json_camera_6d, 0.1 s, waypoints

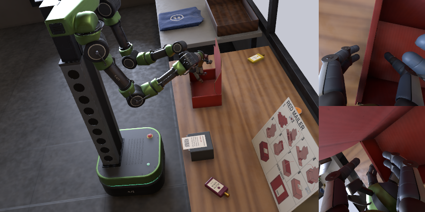R 276 -231 1860, 44 33 84, -35 92 -18, 54, tips 0 -37 147, 12 33 148, -12 35 148. L 255 -182 1938, 56 54 63, 12 69 -71, 57, tips 0 38 145, 12 -37 146, -12 -36 146. Base. Camera 1235, -15 -73 -67
{"right": {"position": [0.276, -0.231, 1.860], "rotation": [0.829, 0.214, -0.517, -0.348, 0.921, -0.177], "gripper": 0.054, "thumb": [0.000, -0.037, 0.147], "index": [0.012, 0.033, 0.148], "middle": [-0.012, 0.035, 0.148]}, "left": {"position": [0.255, -0.182, 1.938], "rotation": [0.820, -0.473, -0.321, 0.122, 0.693, -0.710], "gripper": 0.057, "thumb": [0.000, 0.038, 0.145], "index": [0.012, -0.037, 0.146], "middle": [-0.012, -0.036, 0.146]}, "base": [0.000, 0.000, 0.000]}

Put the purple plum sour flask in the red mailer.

{"right": {"position": [0.245, -0.167, 1.783], "rotation": [0.855, -0.030, -0.518, -0.219, 0.885, -0.412], "gripper": 0.071, "thumb": [0.000, -0.045, 0.145], "index": [0.012, 0.044, 0.146], "middle": [-0.012, 0.044, 0.146]}, "left": {"position": [0.238, -0.217, 1.906], "rotation": [0.820, -0.474, -0.322, 0.122, 0.694, -0.710], "gripper": 0.058, "thumb": [0.000, 0.038, 0.145], "index": [0.012, -0.037, 0.146], "middle": [-0.012, -0.037, 0.146]}, "base": [0.000, 0.000, 0.000]}
